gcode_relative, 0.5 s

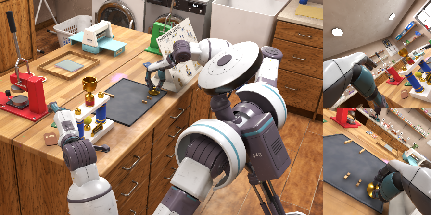R 695 -332 46, 0 0 -100, 99 16 0, 12, tips 22 42 153, 34 75 155, 9 74 155. L 565 431 222, 69 -31 -66, -60 28 -75, 119, tips 21 14 152, 30 -130 154, 6 -130 154. Base. Camera -403 1302 1081, 47 -73 -51, -81 -58 8

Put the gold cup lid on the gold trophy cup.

T1 G91 G1 X0.0 Y0.0 Z0.0 A0.0 B0.0 C0.0 S0.0
T1 M100 (thumb) 0.2 4.3 -0.7
T1 M100 (index) -0.7 -4.9 -0.6
T1 M100 (middle) 0.0 -3.5 -0.7
